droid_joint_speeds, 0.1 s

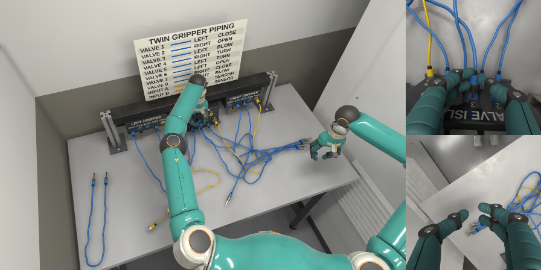R joints 129 69 -86 99 112 -92 -32, 498 -183 204, -1 0 -100, 1 100 0, 15, tips 0 -16 146, 12 16 146, -12 16 147. L joints 110 52 -77 40 98 -96 -48, 657 313 98, -7 -3 -100, -50 87 1, 6, tips 0 14 145, 12 -7 147, -12 -11 146. Torso joints 406. Base. Camera -127 199 1128, 57 7 -82, 14 -99 2

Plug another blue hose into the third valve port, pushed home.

[0.00, -0.01, 0.00, -0.02, 0.00, 0.00, -0.01, 0.88, 0.000, 0.000, 0.000, 0.000, 0.000, 0.000, 0.000, 0.000, 0.000, 0.05, -0.24, -0.02, -0.55, -0.04, -0.03, -0.30, 1.00, 0.000, 0.000, 0.000, 0.000, 0.000, 0.000, 0.000, 0.000, 0.000, 0.000, 0.000, 0.000, 0.00]
